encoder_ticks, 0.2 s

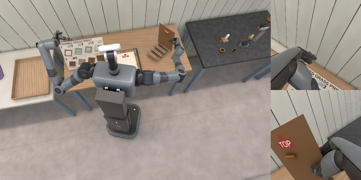R joints 29 65 -53 71 20 7 120, 709 -397 184, 47 68 -56, 85 -53 6, 0, tips 17 39 123, 24 54 124, 6 52 124, -13 50 121. L joints -27 45 75 126 -107 89 -112, 352 488 470, 63 -40 -67, -41 -90 14, 96, tips 17 13 122, 29 -106 123, 6 -107 125, -18 -107 121. Torso joints 814. Base. Camera -449 -226 1529, 38 6 -92, 17 -99 0
2378,2791,1442,2850,2271,2124,3409,0,17,39,123,24,54,124,6,52,124,-13,50,121,1738,2559,2898,3487,835,3066,774,96,17,13,122,29,-106,123,6,-107,125,-18,-107,121,814,0,0,2048

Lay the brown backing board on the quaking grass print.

2474,2905,1307,3008,2309,2013,3501,0,22,69,109,23,38,116,6,44,120,-12,46,119,1738,2559,2897,3485,835,3065,772,96,17,13,122,29,-106,124,6,-107,125,-18,-107,121,814,0,0,2048
